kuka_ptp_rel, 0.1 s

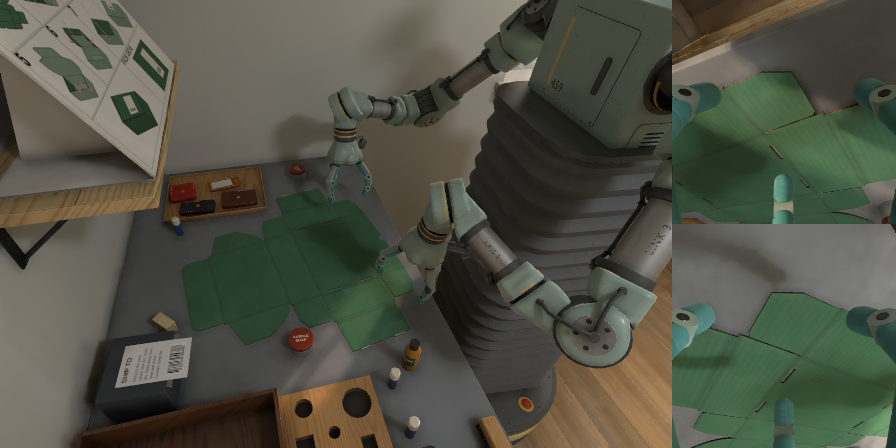R joints 29 26 -25 93 92 -128 -33, 488 -220 55, 2 21 -98, -28 94 20, 104, tips 0 -64 147, 51 29 147, -51 29 147. L joints 29 28 -52 117 81 -121 28, 398 100 56, 13 -16 -98, -25 95 -19, 105, tips 0 64 147, 51 -30 147, -51 -30 147. Torso joints 496. Base. Camera 646 611 696, -12 -73 -67, -99 14 2

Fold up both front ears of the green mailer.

R: PTP_REL {A1 -0.13, A2 -0.14, A3 0.01, A4 -0.11, A5 -0.33, A6 0.23, A7 -0.22}
R: GRIP(86.0)
R: SET_thumb({thumb_x 0.0, thumb_y 2.9, thumb_z 0.0})
R: SET_index({index_x -3.2, index_y -1.9, index_z 0.0})
R: SET_middle({middle_x 3.2, middle_y -1.9, middle_z 0.0})
L: PTP_REL {A1 -0.21, A2 0.07, A3 -0.02, A4 -0.17, A5 -0.41, A6 0.45, A7 -0.40}
L: GRIP(86.4)
L: SET_thumb({thumb_x 0.0, thumb_y -2.6, thumb_z 0.0})
L: SET_index({index_x -3.6, index_y 1.6, index_z 0.0})
L: SET_middle({middle_x 3.0, middle_y 1.4, middle_z 0.0})
